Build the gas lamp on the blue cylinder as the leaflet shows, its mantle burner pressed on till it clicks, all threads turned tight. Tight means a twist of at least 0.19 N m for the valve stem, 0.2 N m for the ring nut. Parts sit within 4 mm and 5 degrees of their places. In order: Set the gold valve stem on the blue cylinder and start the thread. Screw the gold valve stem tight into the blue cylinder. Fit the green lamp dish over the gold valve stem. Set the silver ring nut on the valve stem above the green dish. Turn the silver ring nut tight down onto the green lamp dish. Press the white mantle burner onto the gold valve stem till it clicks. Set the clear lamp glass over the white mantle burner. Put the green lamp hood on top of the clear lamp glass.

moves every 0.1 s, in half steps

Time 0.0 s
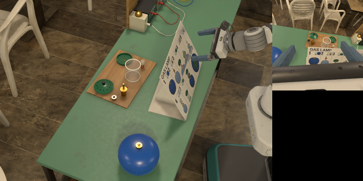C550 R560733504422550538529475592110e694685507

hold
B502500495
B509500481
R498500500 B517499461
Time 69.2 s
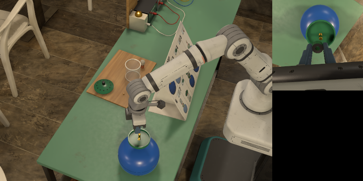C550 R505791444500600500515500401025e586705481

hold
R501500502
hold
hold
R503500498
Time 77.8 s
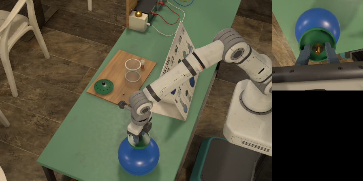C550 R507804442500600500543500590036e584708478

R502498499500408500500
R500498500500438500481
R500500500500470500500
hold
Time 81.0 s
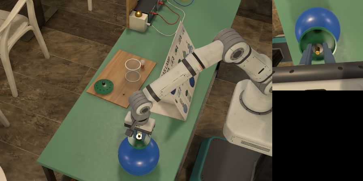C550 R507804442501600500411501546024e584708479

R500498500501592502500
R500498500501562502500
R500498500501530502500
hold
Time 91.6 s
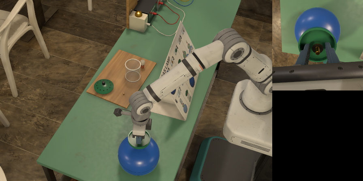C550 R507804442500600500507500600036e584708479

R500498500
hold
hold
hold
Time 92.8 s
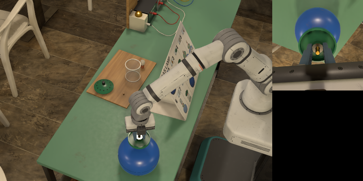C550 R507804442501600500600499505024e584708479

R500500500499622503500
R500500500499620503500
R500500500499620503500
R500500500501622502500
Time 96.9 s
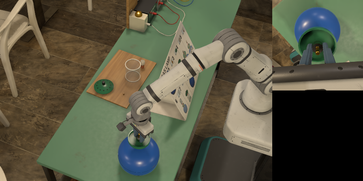C550 R507805442500600500435500576025e584708478

hold
hold
R500498500500492500500
R500498500500456500500
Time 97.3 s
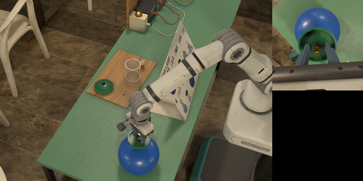C550 R507805442500600500433500574036e584708478

R500500500500418500500
R500500500500398500500
R500500500500402500481
R500500500500438500500
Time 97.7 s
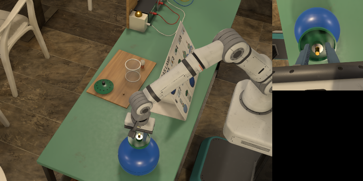C550 R507805442500600500401500517036e584708478

hold
R500500500500496500500
hold
hold
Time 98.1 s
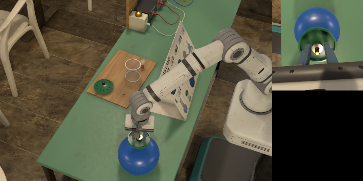C550 R507805442500600500400500507027e584708478

hold
R500498500
R500498500500502500500
R500498500500508500500
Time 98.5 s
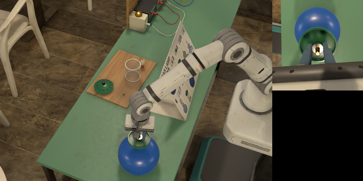C550 R507805442500600500400500507024e584708478

R500498500500514500490
R500498500500518500500
R500498500500518500500
hold
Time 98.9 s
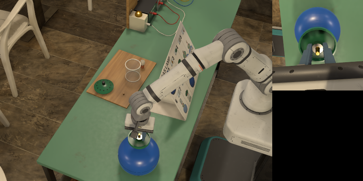C550 R507805442500600500401500517024e584708478

hold
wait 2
R500498500500504500512
hold
hold
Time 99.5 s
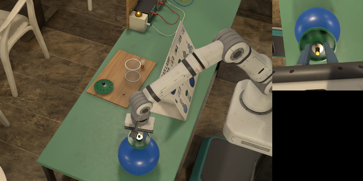C550 R507805442500600500402500518036e584708478

hold
hold
hold
R500480500500502500518
R501456502
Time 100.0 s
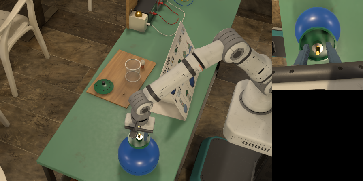C550 R507803442500600500402500519045e584708479

R500438507
R498434517500502500500
R491442544498504501500
R489456573496506500500
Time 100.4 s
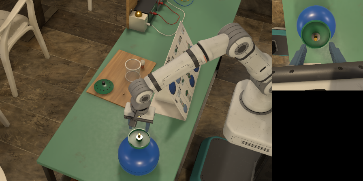C550 R506790446500600499402500521054e588704482

R488474595492506502500
R487486602490504503500
R492496606488502503500
R493502608488502503500
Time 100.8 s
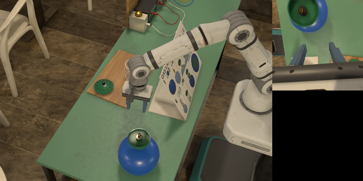C550 R504786468498600492403500524054e591699494

R495508607488502503500
R496508606490502503500
R498512605490502503500
R501516606488502503500
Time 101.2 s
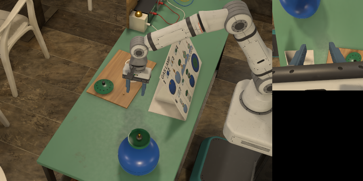C550 R503788491496598483403500525054e592697505

R503518605488502503500
R505518605489502504500
R505518605489502504500
R507522604489502502500
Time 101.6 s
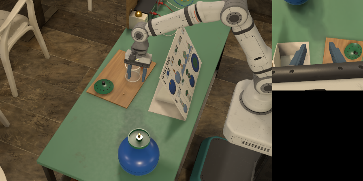C550 R503792514492596474404500527054e592698516

R509524603489502502500
R509524603489502504500
R512524604489502504500
R513528603489502504500
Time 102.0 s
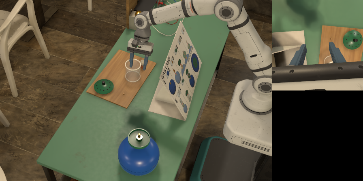C550 R505797537490593465404500528054e590701528

R514530600489502504500
R517530601490502503500
R518532600489502502500
R519536597488500503500
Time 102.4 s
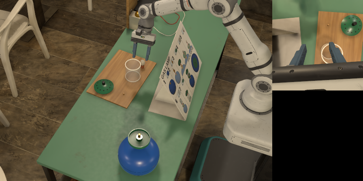C550 R508804558487589457404500529054e587708542

R519540597489500504500
R520542595489500504500
R522546591489500504500
R522552586490500503500
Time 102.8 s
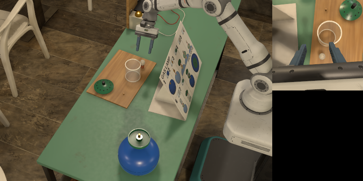C550 R512813579484585449404500529054e586719557

R518558575492500502500
R512560558496502500500
R506552534
R501538513
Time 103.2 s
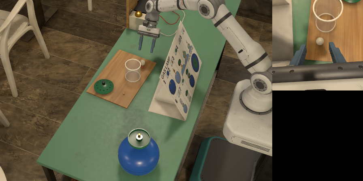C550 R515825592483582446405500530054e584731568

R500520504
R501508502
R500500500
hold
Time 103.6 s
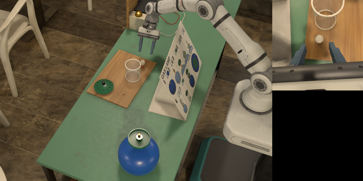C550 R515828593483583446405500530054e583733568

R499500498
R494510494
R489524488
R487532482
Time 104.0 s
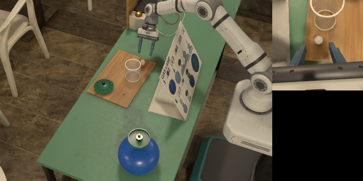C550 R514831591483583446405500530054e582734568

R489536476
R492536474
R493534476
R494528482
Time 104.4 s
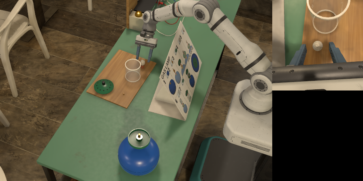C550 R512838586483583446405500530054e579737567

R496522486
R498512492
hold
R500498500
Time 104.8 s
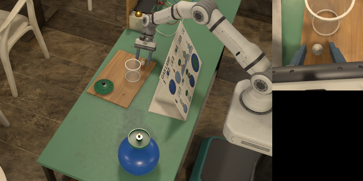C550 R511842584483583446405500530054e578738567

R502498499501500502460
R500500500500500500460
R500500500500500500460
R500500500500500500460
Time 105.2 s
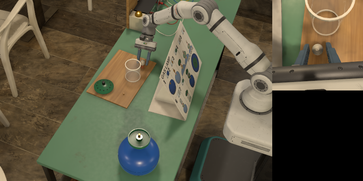C550 R511842584483583446405500530035e578738567

R500498500500500500465
hold
hold
hold
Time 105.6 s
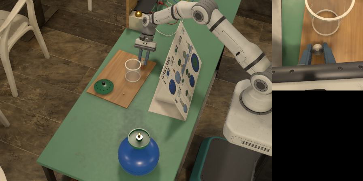C550 R511841584483583446405500530025e578738567

R502486499
R500474500
R500466500
R501464497
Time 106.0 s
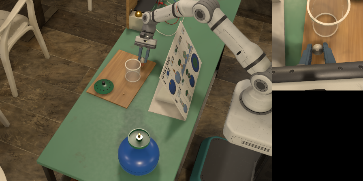C550 R511836584483583446405500530025e579735566

R502454492
R502442483
R502426467498504501500
R502416451498508501500
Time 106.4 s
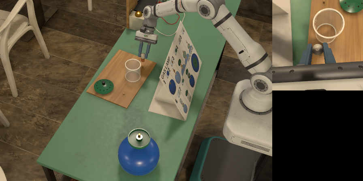C550 R511823579482582446405500532025e582727562

R501414437500512500500
R500418428500514500500
R503424425500514500500
R502428420500514500500
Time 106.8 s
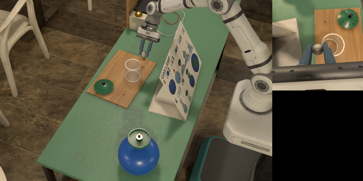C550 R512805564476583449409499542025e590710549

R500434417500512500500
R501438414500512500500
R502442411498510501500
R503444408498508501500
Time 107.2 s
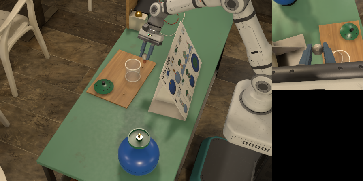C550 R512792545472582451413499549025e598698536

R502450407499508498500
R502454404500508500500
R503460401500508500500
R502462400500506500500
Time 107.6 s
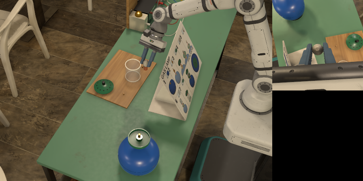C550 R513783524469583453416500554025e607691523

R499468399498504501500
R500474396498504501500
R502478395500504500500
R499482394500504500500
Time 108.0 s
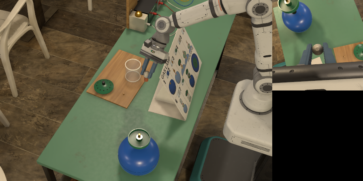C550 R513777501468583454418499557025e613687514

R499490394498504501500
R497496395498504501500
R496500394498506501500
R496504394500506500500
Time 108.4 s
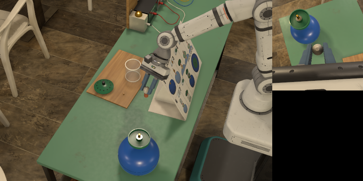C550 R512777478466583455420500560025e615686507

R495512395500504500500
R492518398498504501500
R488522408498500501500
R489524421
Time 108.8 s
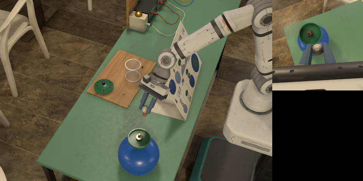C550 R511781457465583456421500561025e612687501

R489520441500496500500
R491514461500494500500
R494508482
hold
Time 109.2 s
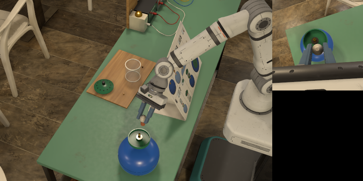C550 R509784449467583455419500559025e607690497

hold
hold
hold
hold
R493500483
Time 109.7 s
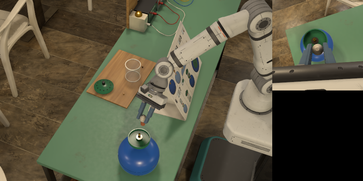C550 R509784449466583455419500559025e607690497

R487502466
R485508458
R484510461
R490512475
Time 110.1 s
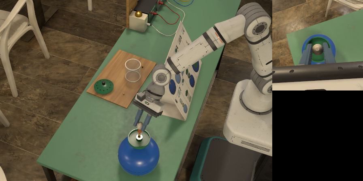C550 R506786441467583455419500559025e603692493

R496514489
R501510497
hold
R500500500
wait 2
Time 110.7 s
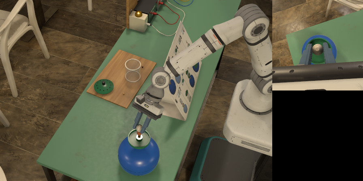C550 R506787440467583455419500559025e602693493

R500504500
R500508500
R501510502
R501510502
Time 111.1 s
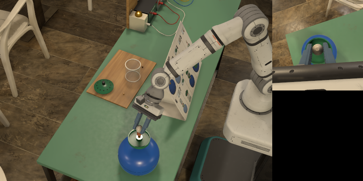C550 R506789440466583455419500559025e601693492

R500510500
R499510498
R500508500
R500508500
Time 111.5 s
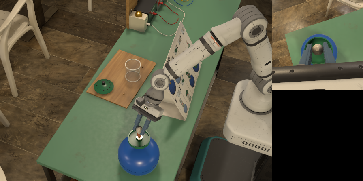C550 R506791440467583455419500559025e600693492

R500510500
R500510500
R500510500
R500508500
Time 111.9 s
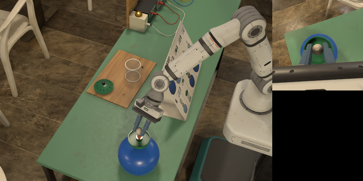C550 R506793440466583455419500559025e600694492

hold
R500500500500500500500
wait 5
R500506500
R500512500
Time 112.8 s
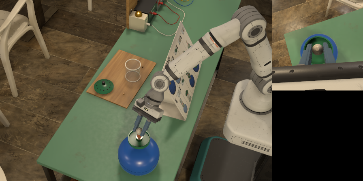C550 R506793440466582454419499559025e600694492

R500518500
R500522500
R500528500
R500532500
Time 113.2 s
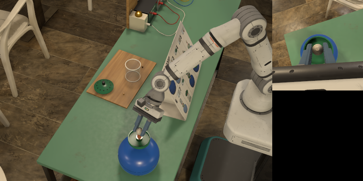C550 R506793440465581454419499559025e599694492

hold
hold
R499524498
R499514498
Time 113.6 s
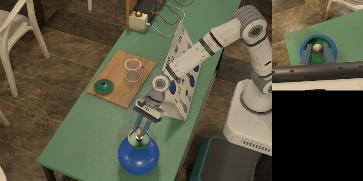C550 R506793440465581454419499559025e600694492

R500504500
R500496500
R499494498
hold
